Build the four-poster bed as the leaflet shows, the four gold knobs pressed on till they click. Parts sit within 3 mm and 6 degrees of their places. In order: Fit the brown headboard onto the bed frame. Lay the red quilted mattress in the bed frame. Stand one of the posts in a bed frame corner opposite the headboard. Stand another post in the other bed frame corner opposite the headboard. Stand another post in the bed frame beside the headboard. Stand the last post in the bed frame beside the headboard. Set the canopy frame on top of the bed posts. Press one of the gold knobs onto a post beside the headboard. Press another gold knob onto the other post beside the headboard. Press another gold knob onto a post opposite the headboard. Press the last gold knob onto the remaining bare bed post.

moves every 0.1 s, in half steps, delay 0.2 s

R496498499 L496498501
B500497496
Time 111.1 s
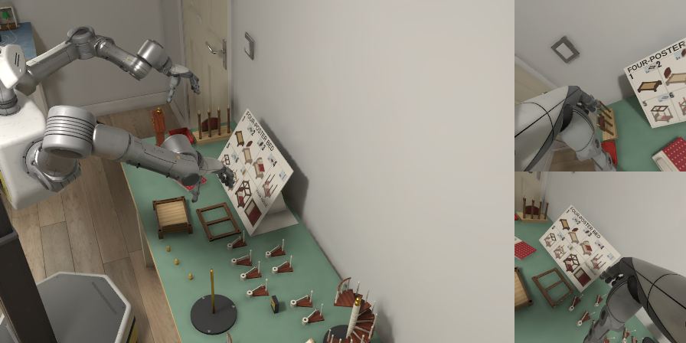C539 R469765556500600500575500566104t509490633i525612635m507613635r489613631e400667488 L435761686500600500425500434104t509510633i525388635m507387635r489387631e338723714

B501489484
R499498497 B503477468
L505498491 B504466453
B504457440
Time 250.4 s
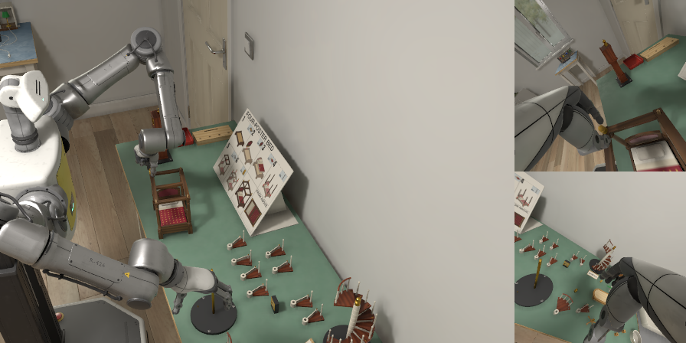C539 R472765450500600500597500526104t509490633i525612635m507613635r489613631e380667419 L412795614500600500551500414012t515470634i517430635m507453578r489457571e411696656

L497482501
L497460501t500499500
L499444489
L506436475
L517446449
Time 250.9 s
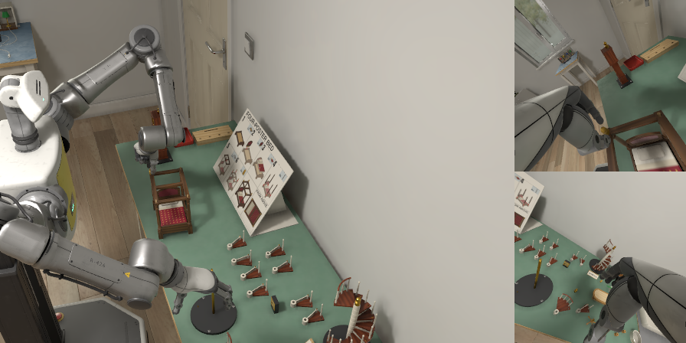C539 R472765450500600500597500526104t509490633i525612635m507613635r489613631e380667419 L412790614500600500551500414011t515469634i517430635m507453580r489457571e408692656

L524466428e538480437
L532488412e555494417
L535504402e561508409
L534518400e561522407
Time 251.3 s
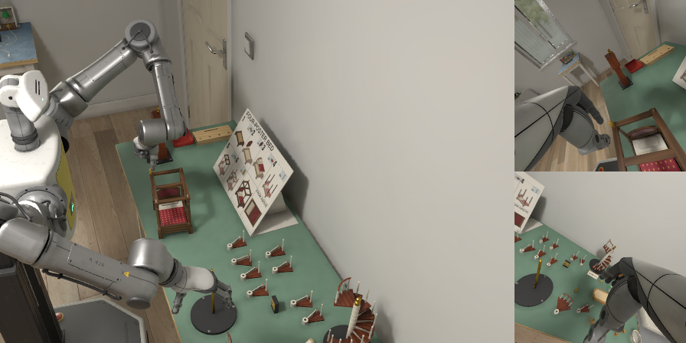C539 R472765450500600500597500526104t509490633i525612635m507613635r489613631e380667419 L416780602500600500551500414011t515469634i517430635m507453580r489457571e414687644

L533526402498502499500e557528407
L532534405e552536410
L533542408e545542410
L533552414
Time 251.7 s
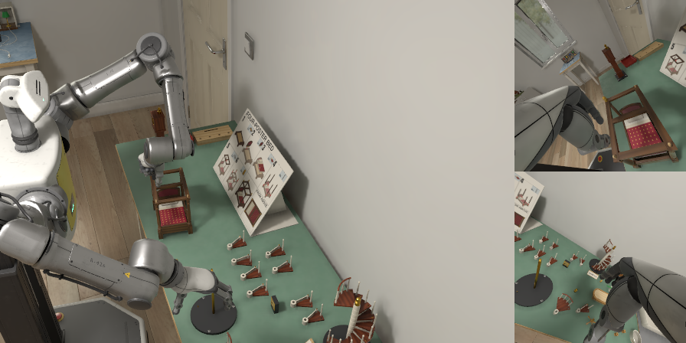C539 R472765450500600500597500526104t509490633i525612635m507613635r489613631e380667419 L424784581500600501550501414011t515469634i517430635m507453580r489457571e426692624

L534562419
L533572429
L530580436
L528588444
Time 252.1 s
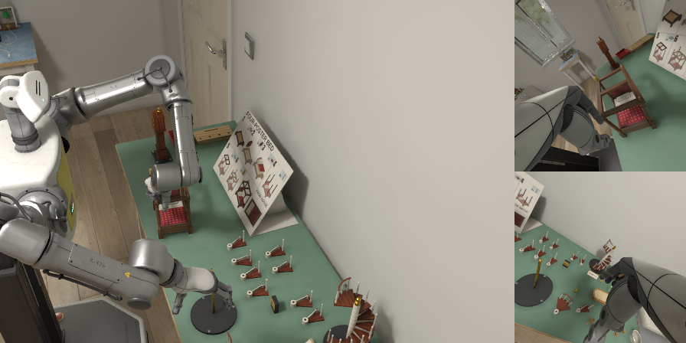C539 R472765450500600500597500526104t509490633i525612635m507613635r489613631e379667420 L431796563499600501550501414011t515469634i517430635m507453580r489457571e434704607

L526592450
L520592458
L517588470
L510572482
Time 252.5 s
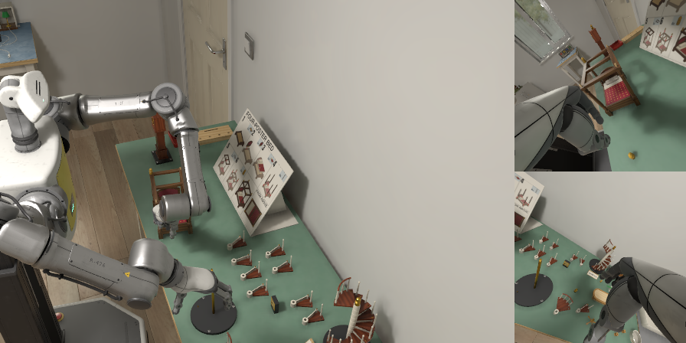C539 R472765450500600500597500526104t509490633i525612635m507613635r489613631e379667420 L437814551499600501550501414011t515469634i517430635m507453580r489457571e438720594

L504552493
L500528500
L497510501
hold
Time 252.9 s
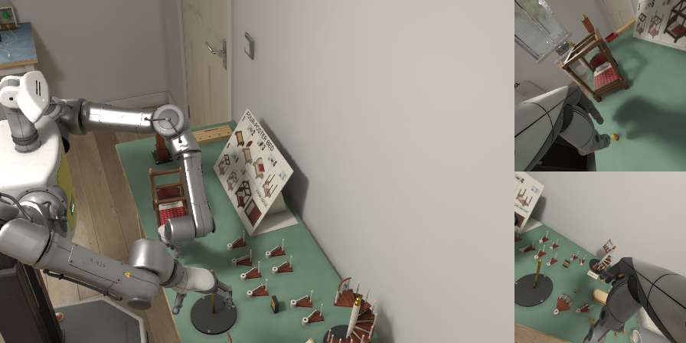C539 R472765450500600500597500526104t509490633i525612635m507613635r489613631e379667420 L439828547500600500550501414011t515469634i517430635m507453580r489457571e438729589

hold
hold
L499512502
L501526503
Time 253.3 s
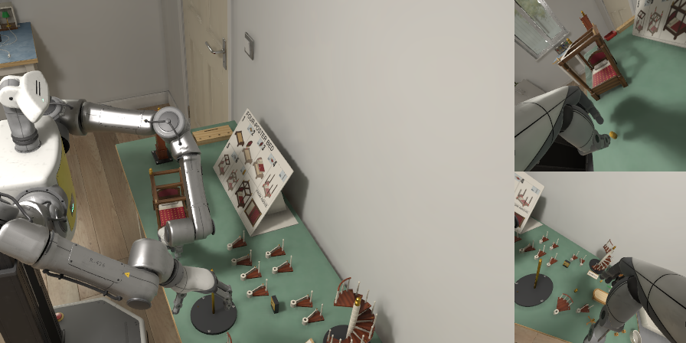C539 R472765450500600500597500526104t509490633i525612635m507613635r489613631e379667420 L439828547500600500550500414011t515469634i517430635m507453580r489457571e438729589

L499532502
L499530502
L497524501
L497518501
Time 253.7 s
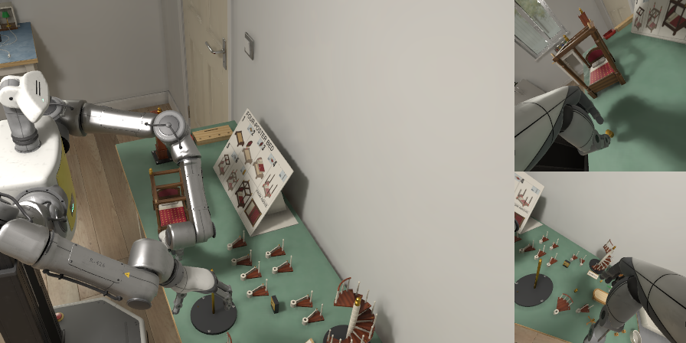C539 R472765450500600500597500526104t509490633i525612635m507613635r489613631e379667420 L440834547500600500550500413011t515469634i517430635m507453580r489457571e438734588

L497510501
hold
hold
hold
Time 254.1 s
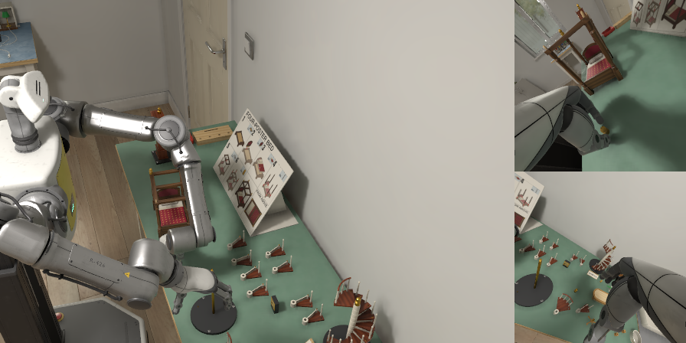C539 R472765450500600500597500526104t509490633i525612635m507613635r489613631e379667420 L440837547500600500550500414011t515469634i517430635m507453580r489457571e438736588

L499498502
Lt500498500
Lt501495500i500504500
hold
Lt501495500i500504500
Lt500496500i500504500
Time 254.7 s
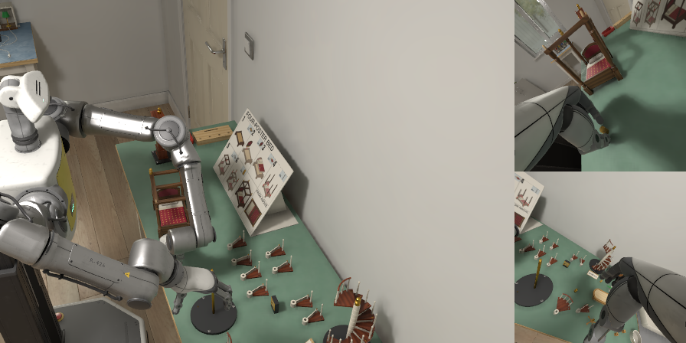C539 R472765450500600500597500526104t509490633i525612635m507613635r489613631e379667420 L440837547500600500550500414007t516466634i517431635m507453580r489457571e438736588

Lt500496500i500504500
Lt501496500i501504500
Lt500499500i500501500
Lt500496499i500504499m500500498r500500499
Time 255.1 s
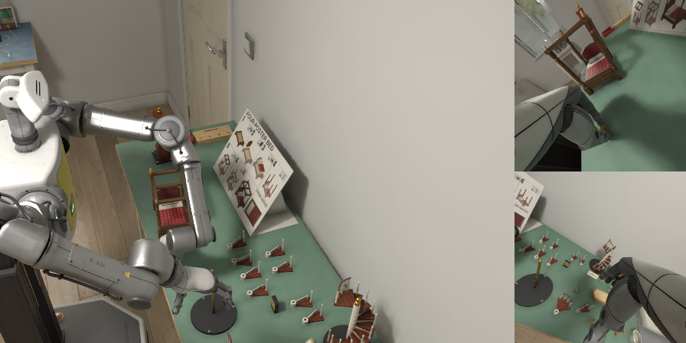C539 R472765450500600500597500526104t509490633i525612635m507613635r489613631e379667420 L440837547500600500550500414001t517461635i517435636m507453580r489457571e438736588

Lt500496498m500500497r500500497
L499496502t501494498i501506498m500500496
L497478501m500500497r500500497
L497454503i501505499m500500497r500499497e503464505
L499426510e501440515
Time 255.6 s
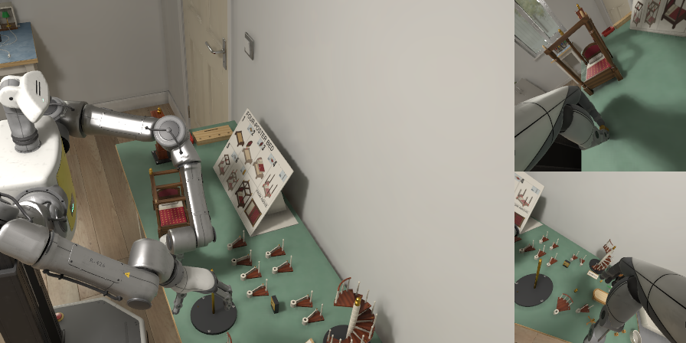C539 R472765450500600500597500526104t509490633i525612635m507613635r489613631e379667420 L440837547500600500550500414000t517461634i517436635m507453576r489456568e438735588

L501404517
L500394530
L500394544
L501398559
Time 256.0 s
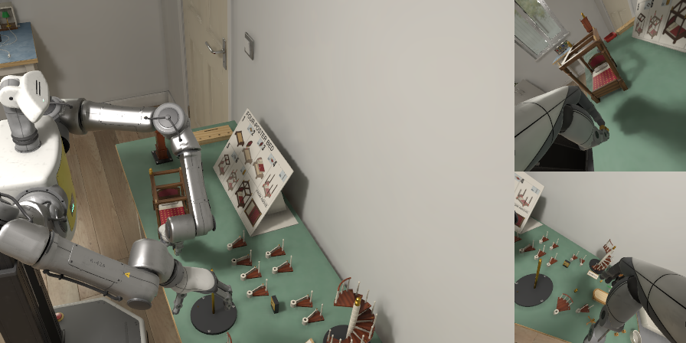C539 R472765450500600500597500526104t509490633i525612635m507613635r489613631e380666420 L440820549501600500550499413000t517461634i517436636m507453574r489456566e438720594

L501406572
L501416583
L503424590
L501434597
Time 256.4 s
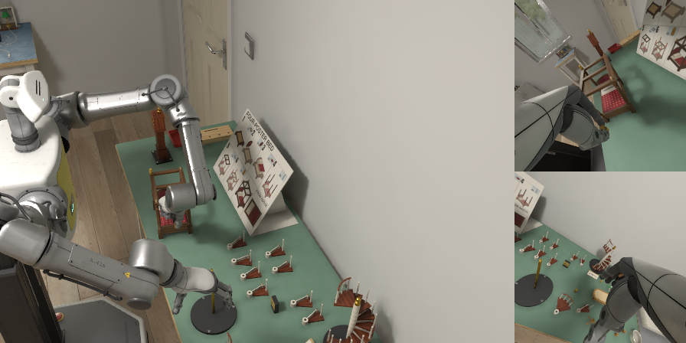C539 R472765450500600500597500526104t509490633i525612635m507613635r489613631e379667419 L441798565501600499550499413000t517461634i517436636m507453574r489455566e434704610

L498444605e462454588
L494460612e457462589
L492474616e455472588
L490492617e453484588
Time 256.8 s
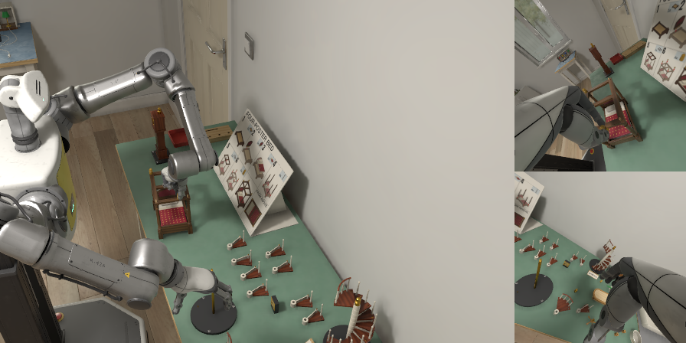C539 R472765450500600500597500526104t509490633i525612635m507613635r489613631e379667419 L441787583501600499550499413000t517461634i517436636m507453574r489455566e426694629

L486506616
L483516612502498501500
L484518602
L486516578
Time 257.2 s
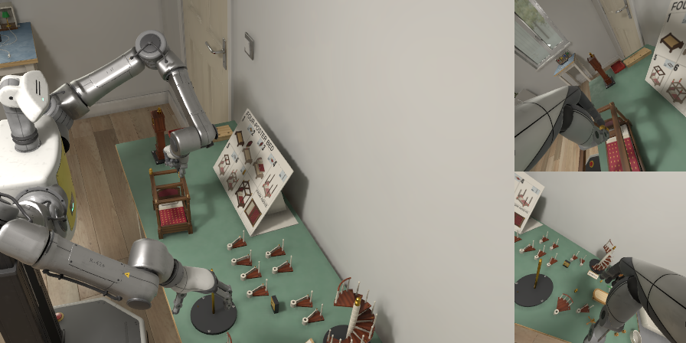C539 R472765450500600500597500526104t509490633i525612635m507613635r489613631e379667419 L439786606500600499550499413000t517461634i517436636m507453574r489455566e415692648

L491512552
L495504526
L497500509
L497500503
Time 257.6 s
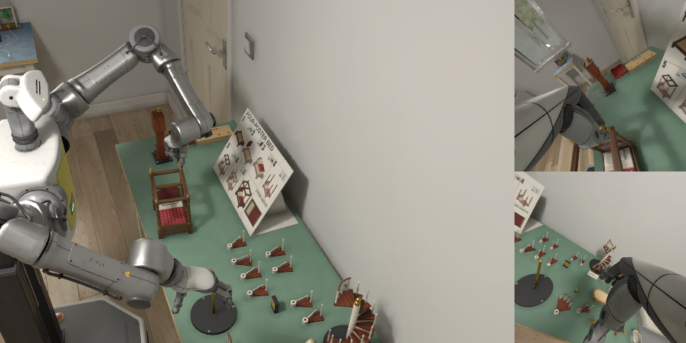C539 R472765451500600500597500526104t509490633i525612635m507613635r489613631e379667419 L437789621500600499551499414000t517461634i517436636m507453574r489455566e410693656

hold
hold
L497498501
hold
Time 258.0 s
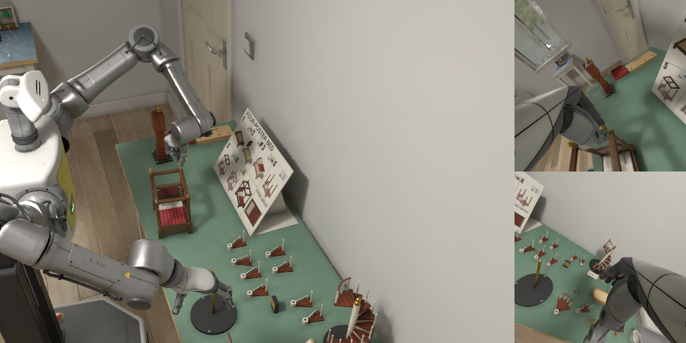C539 R472765450500600500597500526104t509490633i525612635m507613635r489613631e379667419 L437789622500600500551500414000t517461634i517436636m507453574r489455566e410693656

L499500497503500503500
L499502497505500504500
L499504497507500504500
L499504497507500504500
L498508499t501496499
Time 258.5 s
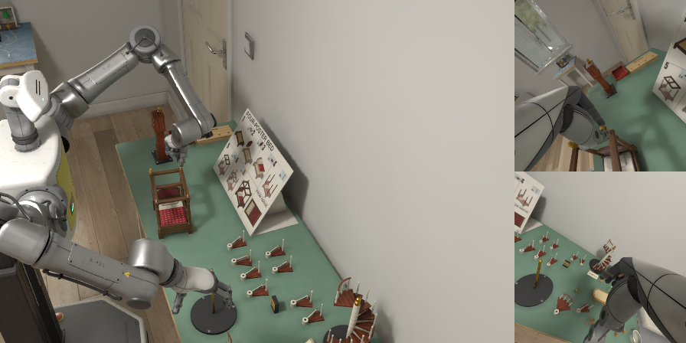C539 R472765450500600500597500526104t509490633i525612635m507613635r489613631e380667419 L437790621498600502551503414000t517461634i517436636m507453574r489455566e412694654

L497510501
L497512501
L497510501
hold
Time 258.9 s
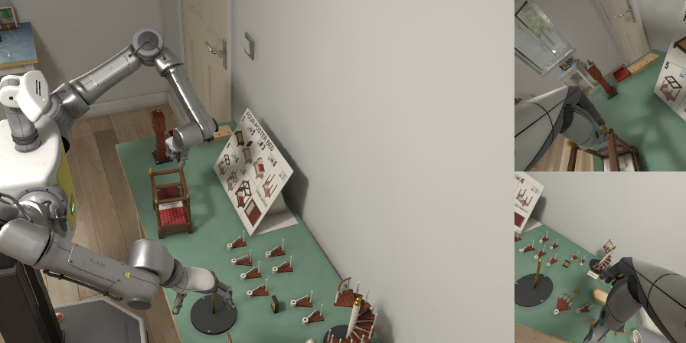C539 R472765450500600500597500526104t509490633i525612635m507613635r489613631e379667419 L437792621496600505551506414000t517461634i517436636m507453574r489455566e414696652

L497502501
hold
hold
hold
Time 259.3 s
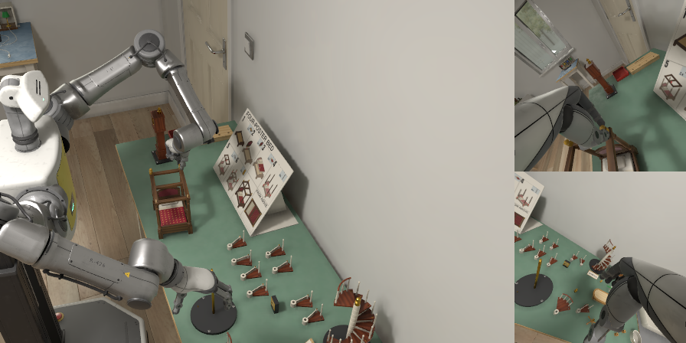C539 R472765450500600500597500526104t509490633i525612635m507613635r489613631e379667419 L437793621496600505551506414000t517461634i517436636m507453574r489455566e414696652

L497502501t502490497i502511496
L497506501t503481493i503519492m500500498r500500499e504498493
L497512501t503474490i504525489m500500497r500499497e507504492
L497514501t504474489m500500497
L497520501t503475490m500500497r500499497
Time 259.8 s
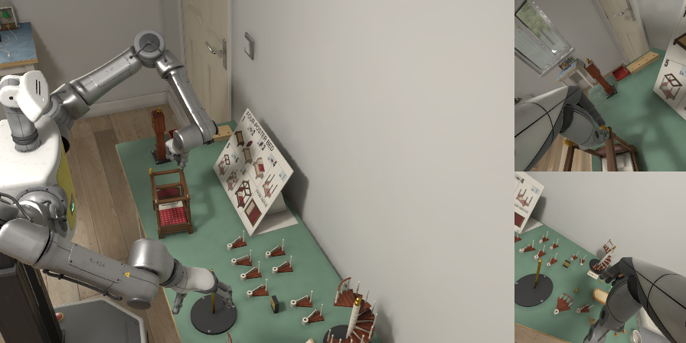C539 R472765450500600500597500526104t509490633i525612635m507613635r489613631e379667419 L437794621496600505551506414000t517460634i517438635m507453573r489455565e415696651

L499522502t503476490m500499497r500499498
L499522504t502476490r500499498
L499520504t502476490m500499498
L499508504t502476490
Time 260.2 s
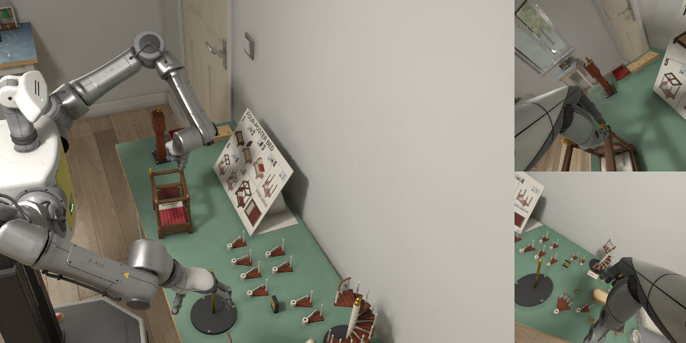C539 R472765450500600500597500526104t509490633i525612635m507613635r489613631e380667419 L437795620497600506551506414000t517459634i520437635m507452569r489454562e415697651

L497498503t502476490
L497498503t502476490
Lt502476490
Lt503476490
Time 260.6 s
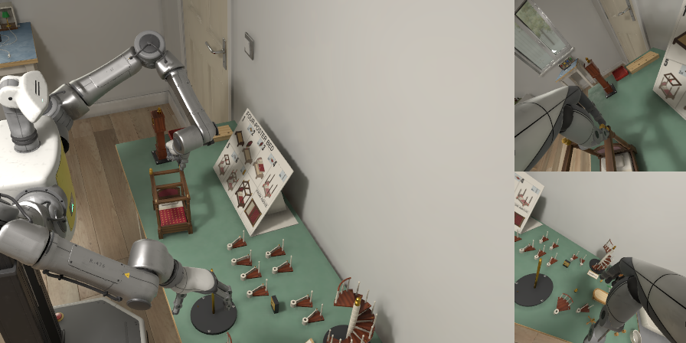C539 R472765450500600500597500526104t509490633i525612635m507613635r489613631e380667419 L437794621496600505551506414000t517459634i520437635m507452568r489453561e415696651

Lt503476490
L497500501t502478491i501522490
L497496501t502483494i501517493
L497492501t501486495i502514495
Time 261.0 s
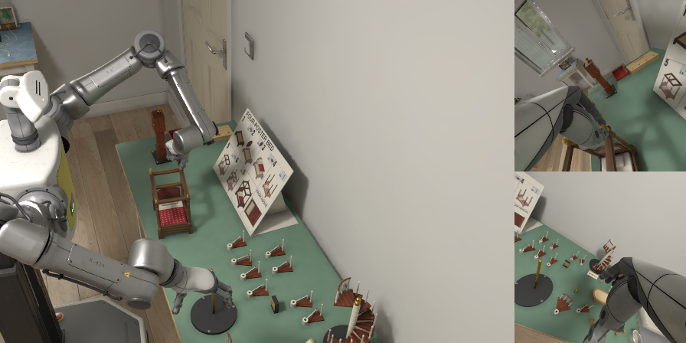C539 R472765450500600500597500526104t509490633i525612635m507613635r489613631e379667419 L437794621496600505551506414000t517459634i519437635m507452568r489453561e415696651

L497492501t501489496i502512496
L497494501t500490497i501510497
L497496501t500491497i501509497
Lt500492498i502508498
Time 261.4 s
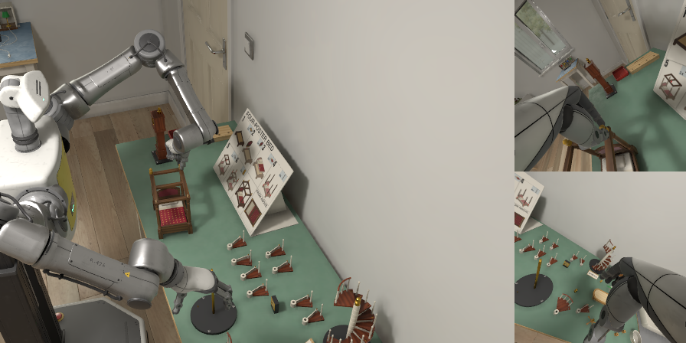C539 R472765450500600500597500526104t509490633i525612635m507613635r489613631e379667419 L437793621496600505551506414000t517460634i517437635m507452568r489453561e414696652

Lt500492498
Lt499493498i501507498m500500501
Lt499493498r500500501
Lt499493498m500500502r500501501
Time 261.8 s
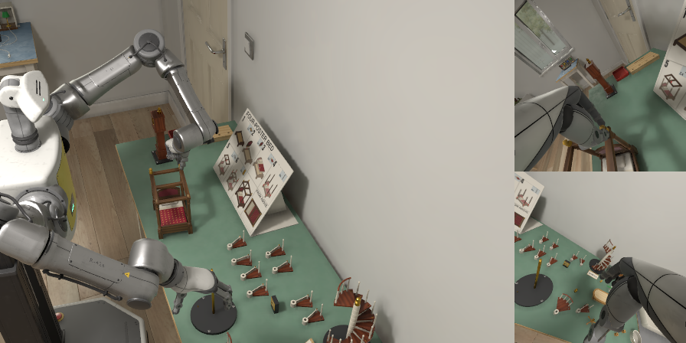C539 R472765450500600500597500526104t509490633i525612635m507613635r489613631e379667419 L437793621496600505551506414000t517460634i518437636m507452568r489453561e414696652

L497502501t499493498
L497508501t499494498i501506498
L497508501t500497499i501503499
Lt500501500i500499500m500500499r500499500
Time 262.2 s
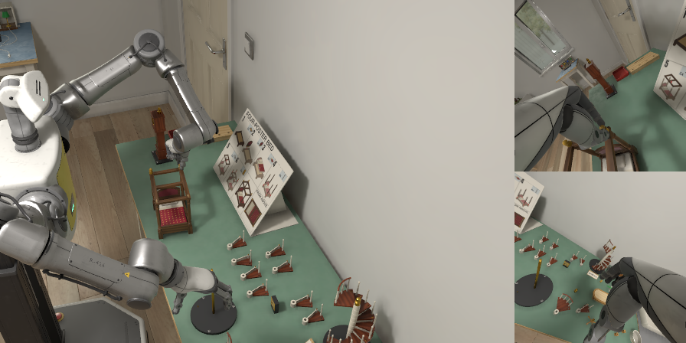C539 R472765450500600500597500526104t509490633i525612635m507613635r489613631e379667419 L437793621496600505551506414000t517460634i517437636m507452570r489454562e414696652

hold
Lt500501500
Lt500501500i500499500
Lt500502500i500498500
Lt499506500i499494500m500500502r500501501
Lt499507500m500502504r500502505
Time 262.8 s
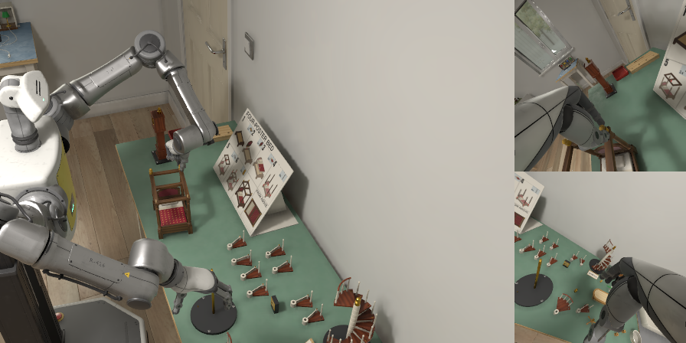C539 R472765450500600500597500526104t509490633i525612635m507613635r489613631e379667419 L437794621496600505551506414003t516462634i517434636m507452569r489453562e415697652

Lt499505500i499497500m500502505r500502507
Lm500502505r500502507
Lm500502504
Lm499500502r500501503
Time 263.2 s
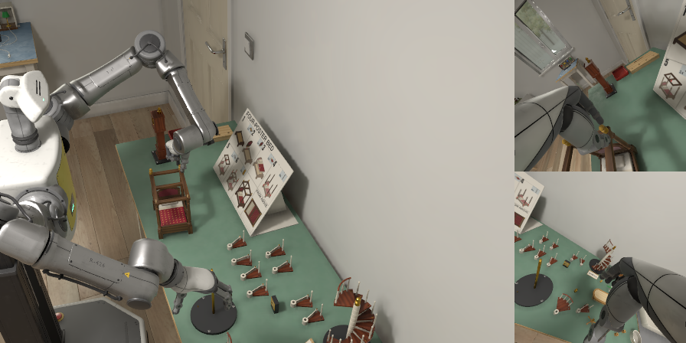C539 R472765450500600500597500526104t509490633i525612635m507613635r489613631e379667419 L437794621496600505551506414011t515469634i516430636m507454574r489456568e415697651

Lm499500502
Lm500500502r500500501
hold
Lm500499502
hold
L497484501
L497464501m500499502
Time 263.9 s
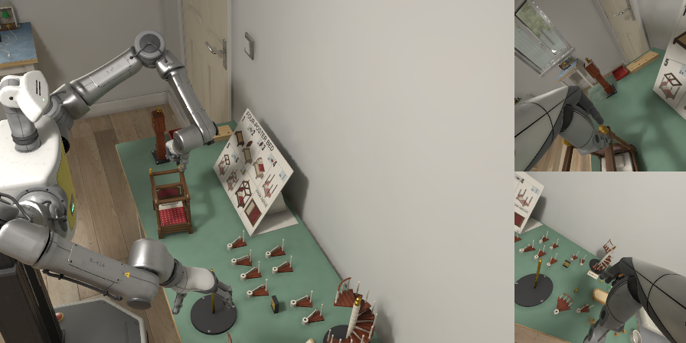C539 R472765450500600500597500526104t509490633i525612635m507613635r489613631e379667419 L437794621496600505551506414011t515469634i516429636m507454578r489457571e415697651

L499448491500494500500
L501442477500486500500
L507452454500478500500
L511472430499476497500e531494453
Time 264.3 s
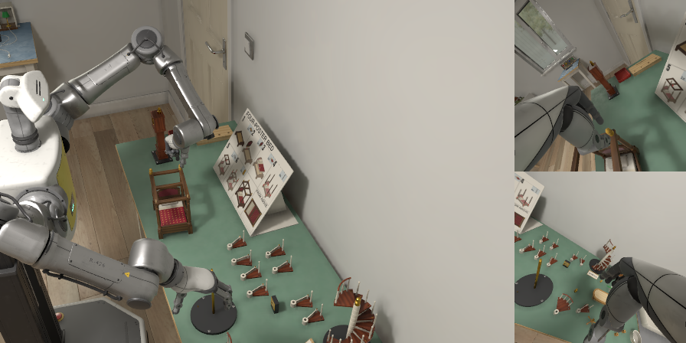C539 R472765450500600500597500526104t509490633i525612635m507613635r489613631e379667419 L438785618496600505555506416011t515469634i516430636m507454580r489457571e412692651

L513494412499474497500e544508439
L514512401498472499500e550522433
L516526398498472499500
L517532400497472497500
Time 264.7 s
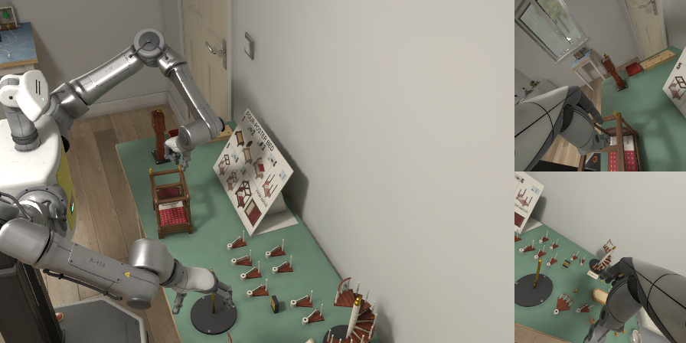C539 R472765450500600500597500526104t509490633i525612635m507613635r489613631e380667419 L441782601496600504569506428011t515469634i516430636m507453580r489457571e420693640

L514538401497470497500
L514540403496470499500
L514544403497470497500
L514548403497472497500e532550431
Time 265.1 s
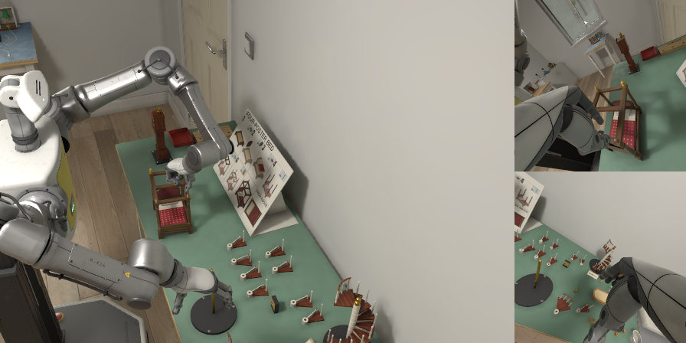C539 R472765450500600500597500526104t509490633i525612635m507613635r489613631e379667419 L445790580496600503583504444011t515469634i516430636m507453580r489457571e430702625

L513550405497472497500
L514554410497470497500
L513560412497470497500
L514566416499470497500
